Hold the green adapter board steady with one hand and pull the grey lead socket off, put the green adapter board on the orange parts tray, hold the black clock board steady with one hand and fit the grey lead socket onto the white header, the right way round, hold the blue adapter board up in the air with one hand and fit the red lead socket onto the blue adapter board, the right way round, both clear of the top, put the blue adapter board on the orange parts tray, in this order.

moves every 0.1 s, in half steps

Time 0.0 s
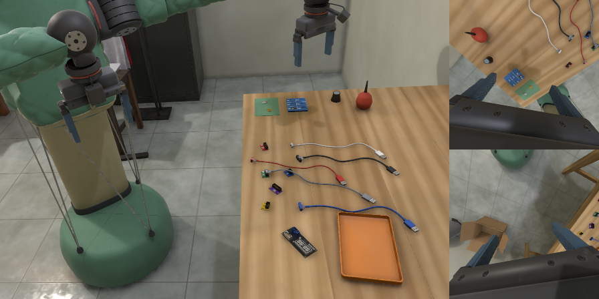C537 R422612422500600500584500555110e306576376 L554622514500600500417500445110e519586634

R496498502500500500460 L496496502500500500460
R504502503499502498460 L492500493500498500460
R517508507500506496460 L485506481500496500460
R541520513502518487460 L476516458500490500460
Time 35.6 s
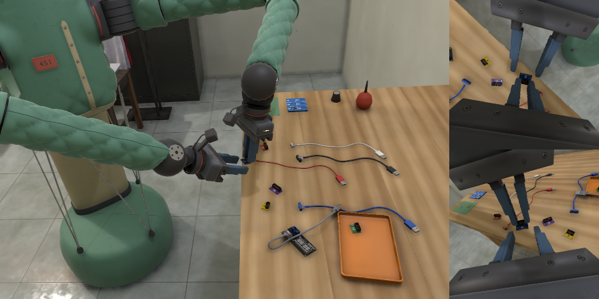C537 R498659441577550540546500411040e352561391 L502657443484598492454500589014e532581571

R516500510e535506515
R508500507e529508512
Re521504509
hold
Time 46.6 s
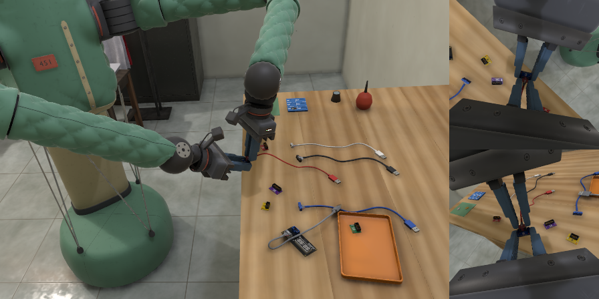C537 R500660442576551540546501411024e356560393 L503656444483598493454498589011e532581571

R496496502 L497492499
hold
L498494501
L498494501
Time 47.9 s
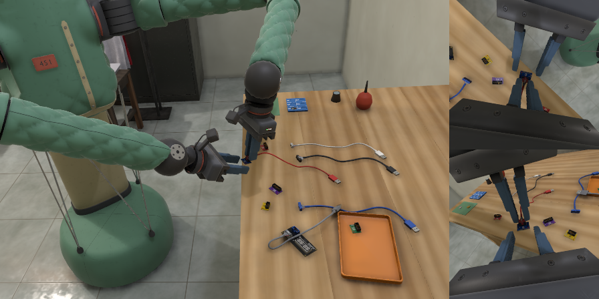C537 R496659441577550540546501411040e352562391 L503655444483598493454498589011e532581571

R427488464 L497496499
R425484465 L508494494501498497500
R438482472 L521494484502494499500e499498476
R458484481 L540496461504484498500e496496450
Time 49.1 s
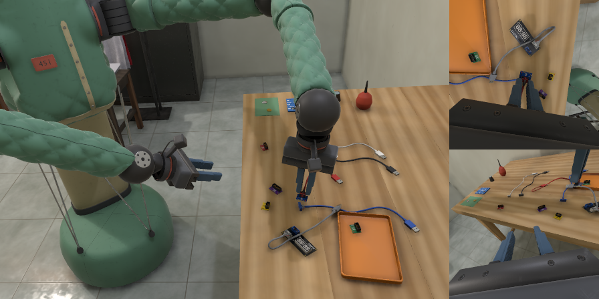C537 R480656432577550540546501411040e336556386 L534657408492600497405493530011e525578537

L566502420507438492500e457516380
L566500418504440491500e451520377
L563502422503446492500e446532375
L563510422503454492500e434548370
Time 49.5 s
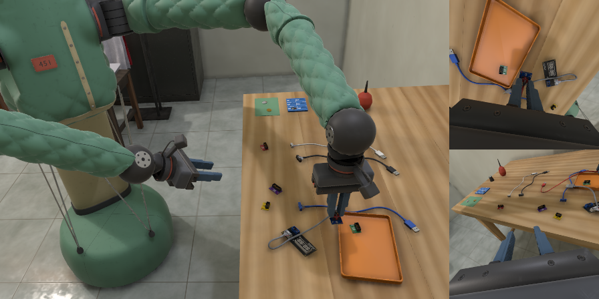C537 R480656432577550540546501411040e336556387 L547658392497600499400497493011e517580515

L556522430503462492500e427564369
L538540451502474495500e433566393
L517554477500488496500e452562426
L507546496
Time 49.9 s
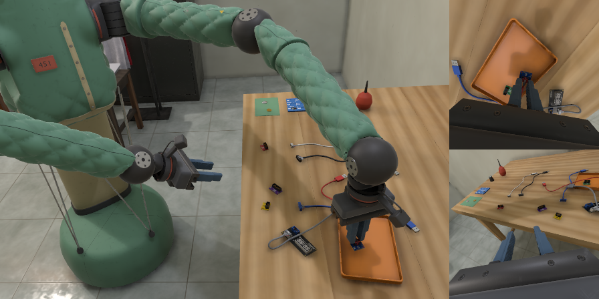C537 R480656432577550540546501411040e336556387 L556668381500600500404500474011e508588499

R497496504 L498530501499498498500
L497516504
L496510502
hold
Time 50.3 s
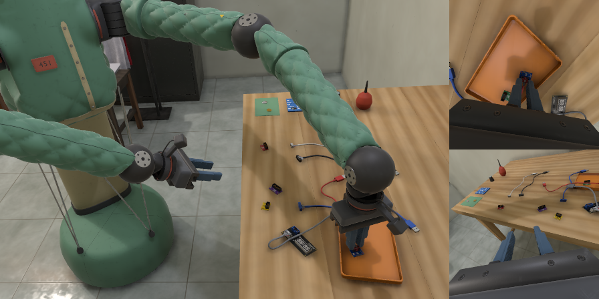C537 R480656432577550540546501411040e336556387 L556672381500600500404500473011e507591498

L496498502
R498498501
hold
L496498502500500500512
hold
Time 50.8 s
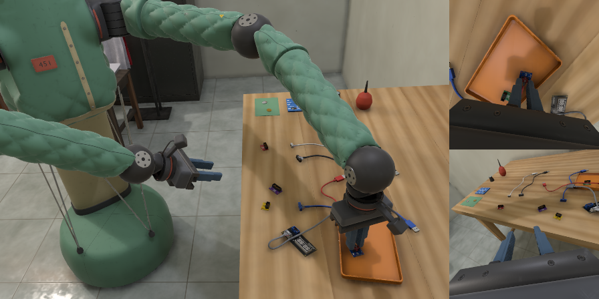C537 R480656432577550540546501411040e336556387 L556672381500600500404500473011e507591498

hold
hold
L496494502
L496480502
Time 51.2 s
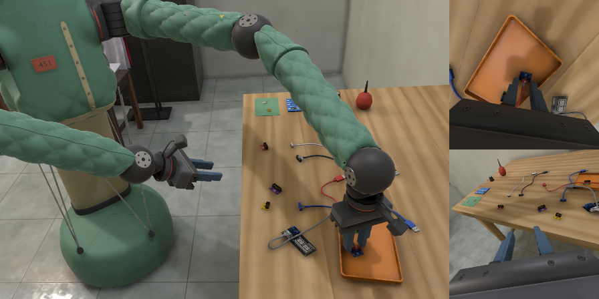C537 R480656432577550540546501411040e336556387 L556672381500600500404500473023e507592498

L497462504
L497436504
L495420503e481484476
L496416500e477480469
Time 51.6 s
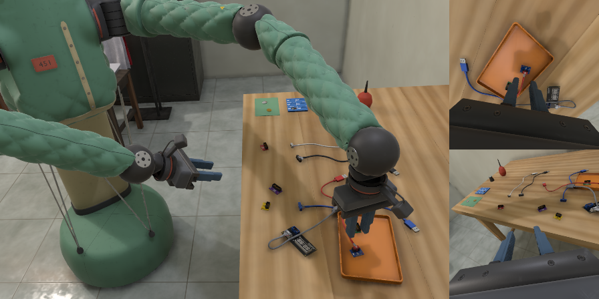C537 R480656432577550540546501411040e336556387 L556659381500600500404500473023e508586500

L496426502e477486469
L496450502
L496470502
L496484502
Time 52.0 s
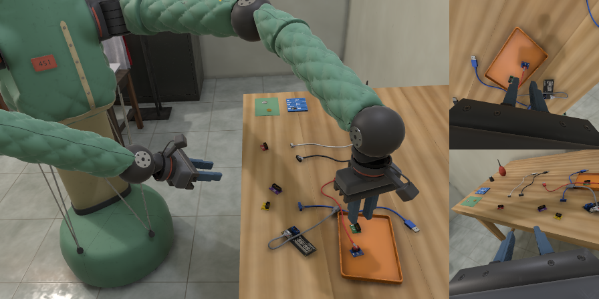C537 R480656432577550540546501411040e336556387 L556650381500600500404500473023e508580500

hold
hold
hold
hold
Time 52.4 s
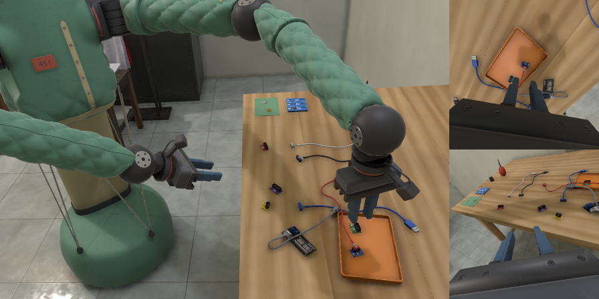C537 R480656432577550540546501411040e336556387 L556650381500600500404500473023e508580500

hold
hold
hold
hold
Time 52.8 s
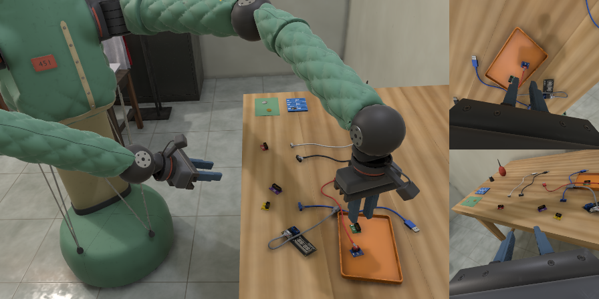C537 R480656432577550540546501411040e336556387 L556650381500600500404500473023e508580500

done
